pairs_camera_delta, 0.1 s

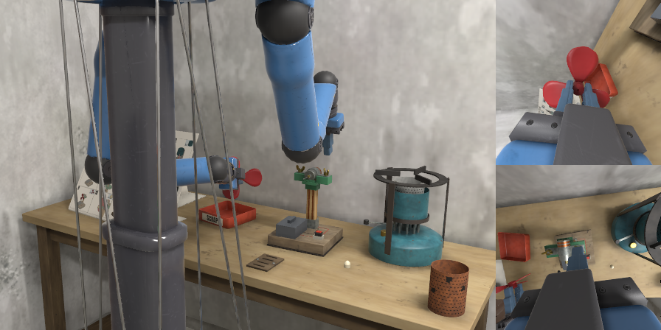R 249 -47 1756, 12 85 51, 89 14 -44, 0. L -32 39 1796, 26 12 96, 0 99 -12, 22. Base. Camera 666, 0 -97 -24

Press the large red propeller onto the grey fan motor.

R: position x=-7 y=+9 z=+40 rotation rx=-6.1 ry=+0.3 rz=+2.8 | L: position x=+37 y=-10 z=-32 rotation rx=+7.2 ry=+7.9 rz=-0.9 grip=-8 | base forward=+0 left=+0 turn_left=+0.0
